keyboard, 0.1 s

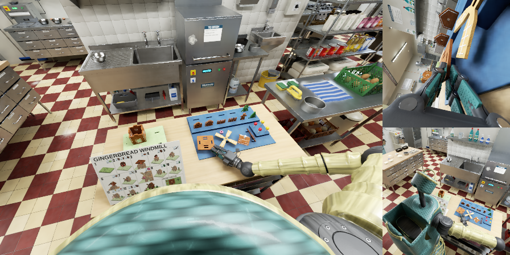R 158 789 472, -72 16 68, 12 99 -11, 10. Base. Head -5 50. Camera 1674, 0 77 64, 100 0 0

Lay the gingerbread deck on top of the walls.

> x10
